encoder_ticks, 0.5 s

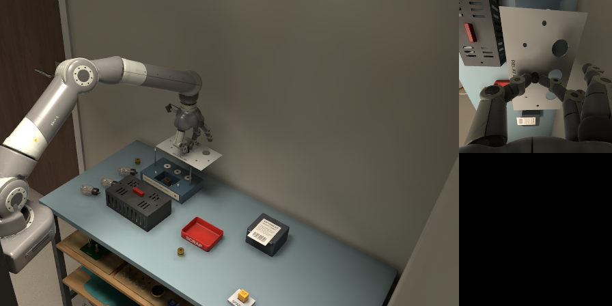R joints 4 50 -35 68 6 80 -46, 704 -262 243, 5 -1 -100, 97 -25 5, 11, tips 0 -19 175, 30 97 176, 0 15 177, -30 100 174. Torso joints 874. Base. Camera -629 -861 1272, 77 25 -58, 37 -93 9
2088,2621,1654,2816,2122,2957,1523,11,0,-19,175,30,97,176,0,15,177,-30,100,174,874,0,0,2048

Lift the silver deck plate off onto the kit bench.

2250,2724,1673,2717,2155,2944,1411,0,0,-3,168,30,95,176,0,-10,165,-30,95,177,873,0,0,2048
